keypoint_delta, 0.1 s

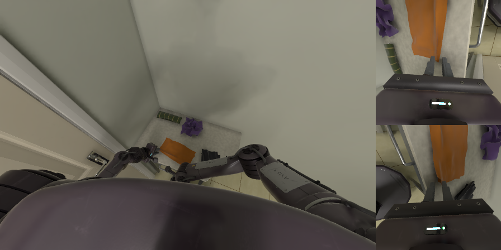R -10 807 192, 14 83 54, 43 -54 72, 18. L -203 807 309, 32 84 43, -44 53 -72, 18. Base. Head 9 57. Camera 1638, 0 84 54, 100 0 0

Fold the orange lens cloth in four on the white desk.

R502486503486512477496509494 L502485503486512477497508495 B500500500
